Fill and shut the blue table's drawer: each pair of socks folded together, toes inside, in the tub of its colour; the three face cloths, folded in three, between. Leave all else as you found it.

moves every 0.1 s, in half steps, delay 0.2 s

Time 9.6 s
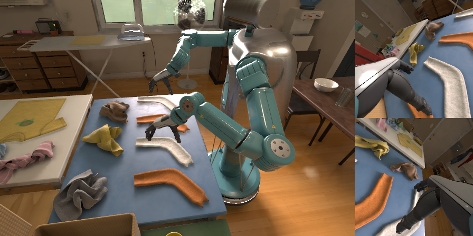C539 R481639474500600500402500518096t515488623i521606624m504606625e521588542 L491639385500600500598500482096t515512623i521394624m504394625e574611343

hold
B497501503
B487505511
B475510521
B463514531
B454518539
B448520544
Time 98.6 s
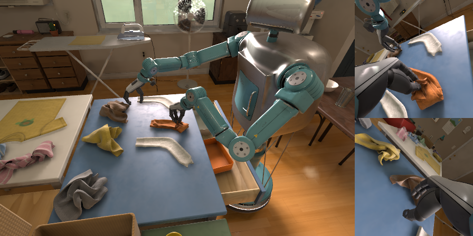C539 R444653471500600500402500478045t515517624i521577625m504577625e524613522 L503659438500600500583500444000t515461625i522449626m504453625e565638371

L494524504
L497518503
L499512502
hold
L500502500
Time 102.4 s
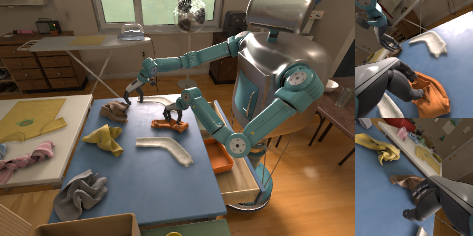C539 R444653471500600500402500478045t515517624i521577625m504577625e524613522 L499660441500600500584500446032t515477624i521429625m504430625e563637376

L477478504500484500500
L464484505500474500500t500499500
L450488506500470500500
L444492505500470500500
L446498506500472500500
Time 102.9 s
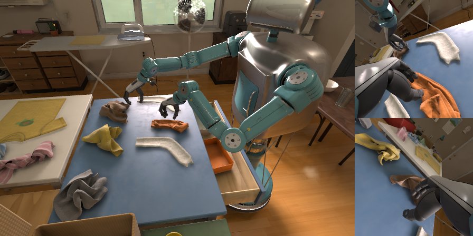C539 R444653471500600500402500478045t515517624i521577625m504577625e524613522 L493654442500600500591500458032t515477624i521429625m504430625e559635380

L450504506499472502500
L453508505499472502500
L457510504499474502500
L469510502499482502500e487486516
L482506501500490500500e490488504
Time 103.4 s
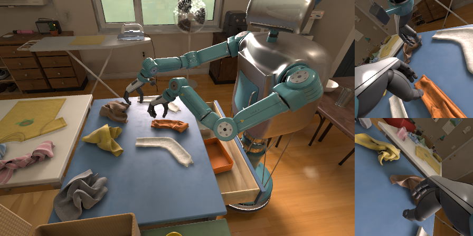C539 R444653471500600500402500478045t515517624i521577625m504577625e524613522 L479655443501600500599499483032t515476624i521429625m504430625e553630390

Le496494498
L500500500
hold
hold
L510498497500502500500t500497500i500505500m500505500
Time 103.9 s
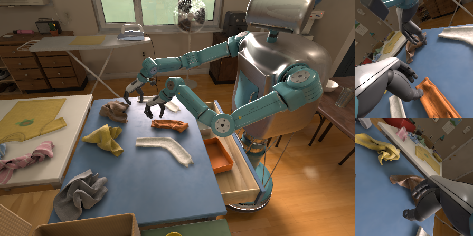C539 R444653471500600500402500478045t515517624i521577625m504577625e524613522 L476656444501600500599499490032t515476624i521429625m504430625e551627393

L521494496500508500500t500496500
L541490489500516500500i500505500m500505500
L559486483500522500500t500497500
L567488480500526500500i500502500
L567490478500528500500t501491498i500507498m500503499
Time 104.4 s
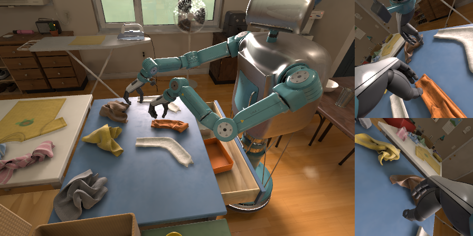C539 R444653471500600500402500478045t515517624i521577625m504577625e524613522 L482654442500600500598500482023t515473624i521435625m504435625e553630389

L567494478501526498500t500501500i500501500m500501500
L570498477501524498500t500501501i500498500m500499500
L571502475501522498500t499503501
L570506472500520500500
L568508470498518499500e542508444
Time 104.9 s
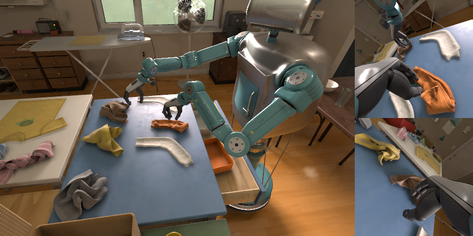C539 R444653471500600500402500478045t515517624i521577625m504577625e524613522 L500652436500600500591501460019t515471624i521437625m504436625e561635375

L567510469499516497500
L551510475501512498500
L532508485501508498500
L514504493
hold
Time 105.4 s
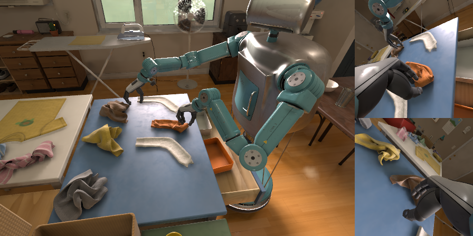C539 R444653471500600500402500478045t515517624i521577625m504577625e524613522 L516655429499600500585501447020t515471624i521436625m504436625e572638362

hold
L497504501t500497500i500501500m500503500
L495510502t500495500i500504500m500505500
L491518507m500505500
L487522510t500496500i500504500m500505500
L487524510t500497500i500504500m500503500
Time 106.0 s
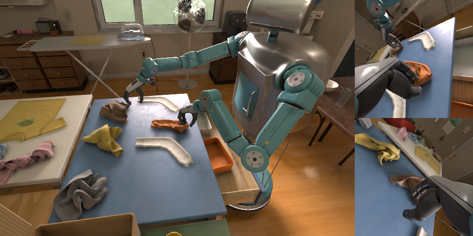C539 R444653471500600500402500478045t515517624i521577625m504577625e524613522 L517656428500600500584500446016t515469624i521437625m504438625e574639361

L488522508t500497499i500502499m500501499
L486518507t501489497i500507498m500504499
L486514507t500499500i500500501m500501500
L483508510t500495498i500503499m500502499
L482502512t499505502i500498501m500498501
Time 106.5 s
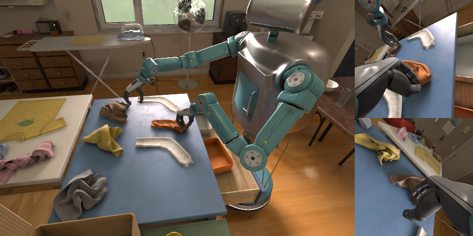C539 R444653471500600500402500478045t515517624i521577625m504577625e524613522 L514662431501600500584500446003t516461623i521443624m504443625e574640363

L480498513
L477498514
L474498515
L474498515
L476498516
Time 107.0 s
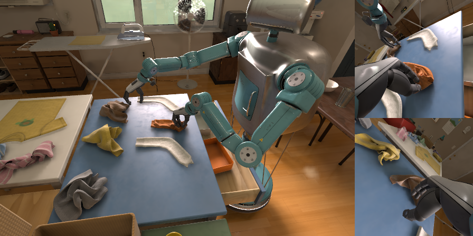C539 R444653471500600500402500478045t515517624i521577625m504577625e524613522 L508662434501600500584500446005t515464624i521443625m504443625e570640367

L477500514
L475500514
L475502514
L477502514
L477502514
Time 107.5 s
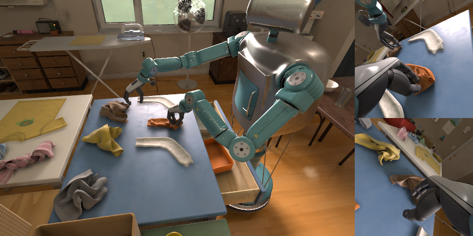C539 R444653471500600500402500478045t515517624i521577625m504577625e524613522 L502662438501600500584500446006t515464625i521443625m504443625e565638372

L478500513
L481496510
L484484508
L484474507
L490468503
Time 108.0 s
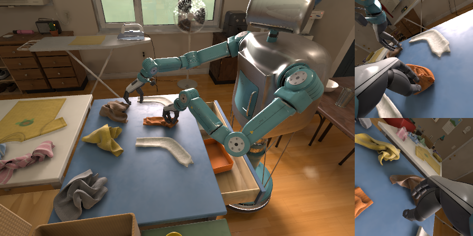C539 R444653471500600500402500478045t515517624i521577625m504577625e524613522 L496662441501600500584500446006t515464625i521443625m504443625e562636377

L496468498
L499474497
L501484498
L501492498
hold
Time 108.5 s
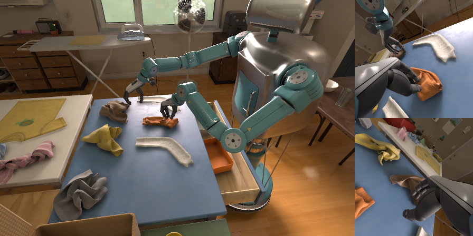C539 R444653471500600500402500478045t515517624i521577625m504577625e524613522 L494655442500600500584500446006t515464625i521443625m504443625e558633378

hold
hold
R500500504 L493502501500496500500t500505500i500495500m500495500
R503498510499498502500 L483502504500492500500t500510500i500489500m500489500
R503496519500496504500 L466504510500484500500t500512500i500488500m500488500
R505494526500494504500 L452506513500476500500
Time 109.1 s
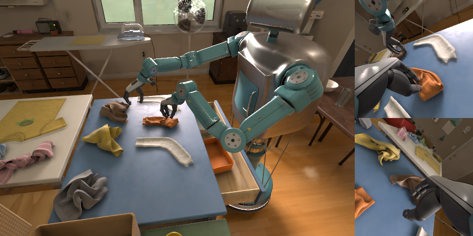C539 R444653471500600500402500478045t515517624i521577625m504577625e524613522 L493654442500600500585500447008t515465625i521442625m504442625e558633378

R506496528498492504500 L447506513499474502500
R506496528498492504500 L445506512499474502500
R506494528498492506500 L445508512500472500500
R505494530498494506500e509500541 L445506514500472500500
R507494531498494504500 L445506514499474502500e473466539
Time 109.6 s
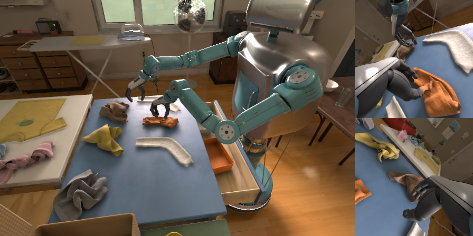C539 R445652478496600499404496473045t515517624i521577625m504577625e527615530 L481656445501600500594500465032t515477625i521430625m504430626e553629387

R506492528498494504500 L447506513499474502500e472458532
R505496519498494504500 L460504508499480502500e479464524
R502498512 L476504505499488502500e489476517
L488502502
R501500503 L497500501502498501500
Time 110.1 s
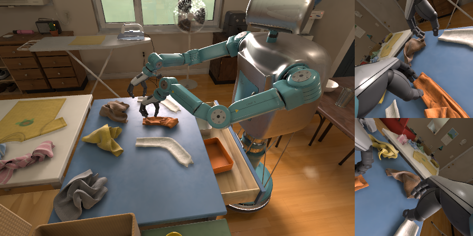C539 R446651485492600497406491467045t515517624i521577625m504577625e529615539 L468657448501600500599499488032t515477625i521430625m504430626e546620397

hold
R500500500
L498500499t501495500i500502500m500503500
L496502500i500505500m500505500
L489506500500496500500e493486506
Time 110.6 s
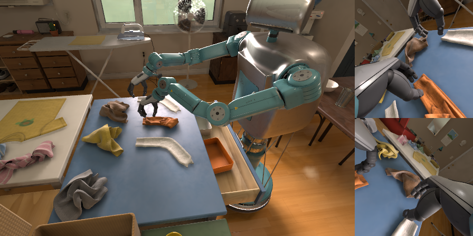C539 R446650486492600497406491467045t515517624i521577625m504577625e530615540 L466658448500600500600500490032t515477625i521430625m504430626e546619398

L480512501499492497500t500493498i500503499m500502499e488474513
L475518503499490497500t500499500i500501500m500501500e486468524
L477520504501490498500t500501500e488474530
L480518501501490498500e495476528
L489518500501492498500e498486521
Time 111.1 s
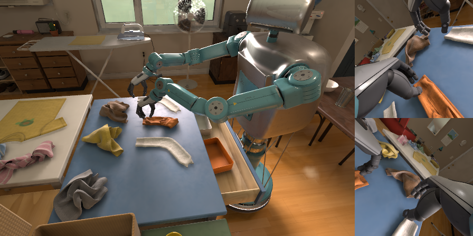C539 R446650485492600497406491467045t515517624i521577625m504577625e530615540 L463660449502600500600498495019t515469624i521435625m504434625e544614402

L497520501e500494511
L500520500e500500504
L500518500e499500502
L500514500e499500502
L500508500e498498499
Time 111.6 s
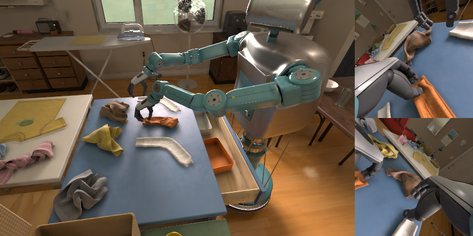C539 R446650486492600497406491467045t515517624i521577625m504577625e530615540 L460665449503600500600497501022t515472624i521435625m504435626e543611406

hold
hold
Lm500499500
hold
Lt500498500i500502500m500503500
Lt500496500i500505500m500505500
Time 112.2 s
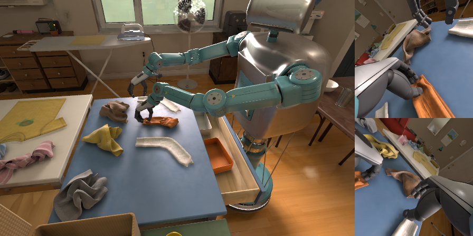C539 R446650486492600497406491467045t515517624i521577625m504577625e530615540 L460667449503600500600497501022t515472624i521435625m504435625e543611406

Lt500496500
Lt500496500i500505500m500505500
Lt500496500i500505500m500505500
Lt500495500i500505500m500505500
Lt500495500i500505500m500505500
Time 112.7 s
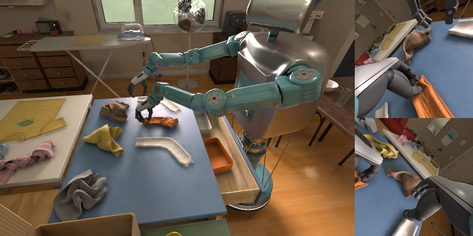C539 R447650486492600497406491467045t515517624i521577625m504577625e530615540 L460667449503600500600497501012t515468624i521440625m504441625e543611406

Lt500494500i500506500m500505500
Lt500494500i500506500m500505500
Lt500493499i500506499m500505500
Lt500492499i500506498m500505500
Lt501488496i499507497m500503498
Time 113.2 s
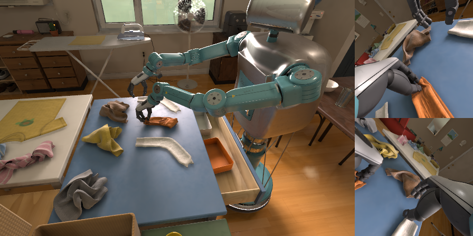C539 R447650486492600497406491467045t515517624i521577625m504577625e530615540 L460667449503600500600497501001t515464625i521448626m504448626e543610406

Lt503473489i498517493m501508495
Lt505460479i497525487m501512492
Lt506458477i497528485m501514492
hold
hold
Lt506458477
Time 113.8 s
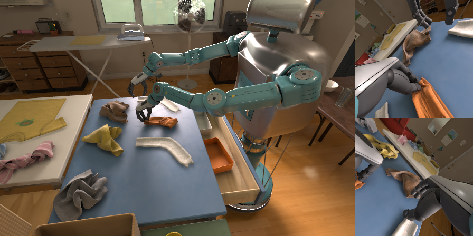C539 R447650486492600497406491467045t515517624i521577625m504577625e530615540 L460667449503600500600497501000t514462625i521450626m505450626e543610406

hold
hold
Li496527485m501514492
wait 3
L501502498
L501496498
L503488499e494492487
L506478500e493488480
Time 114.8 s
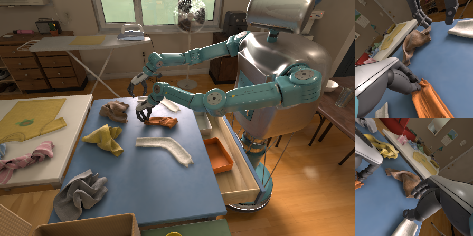C539 R447650486492600497406491467045t515517624i521577625m504577625e530615540 L460667449503600500600497501000t514462625i522451625m505450626e543611406

L509472499e492486477
L511474500t506458477e494488478
L511476500e494488478
L513476501e494490478
L515476500e496488477
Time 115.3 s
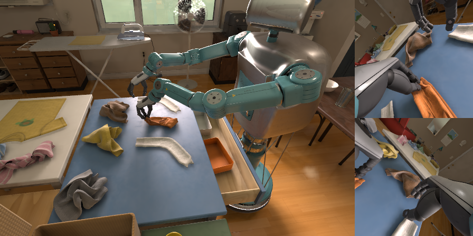C539 R446650486492600497406491467045t515517624i521577625m504577625e530615540 L462661449503600500600497501000t514462625i522451625m505450626e541608401

L517478500e496488477
L515484500e496488483
L509492499e496490488
L504496500
hold
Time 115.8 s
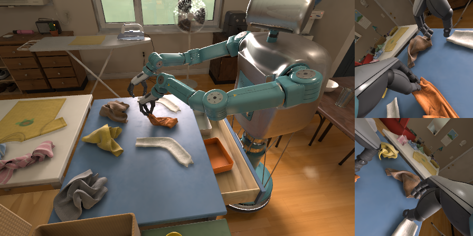C539 R447650486492600497406491467045t515517624i521577625m504577625e530615540 L466656449503600500600497501000t514462625i522451625m505450626e540605395

L500500500
hold
hold
L504496500500502500500
L511492500500506500500
L522486498500510500500
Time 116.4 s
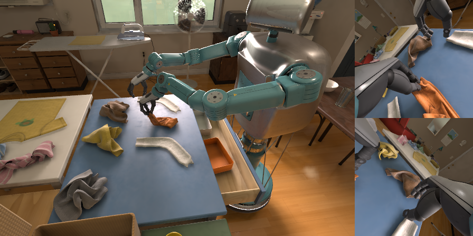C539 R446650486492600497406491467045t515517624i521577625m504577625e530615540 L467655449503600500600497500000t514462625i522451625m505450626e540604395

L533482498500514500500
L538486496500518500500
L538492496500518500500
L539496494501518498500
L541500495501518498500
